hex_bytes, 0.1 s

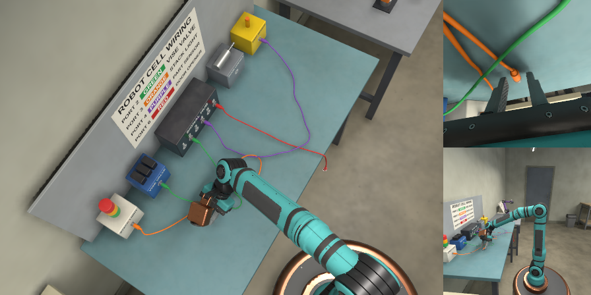R -210 1540 355, -45 74 -49, 74 0 -67, 32. Camera 2381, -10 92 37, 99 10 0

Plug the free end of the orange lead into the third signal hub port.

8027FD808800800800B50
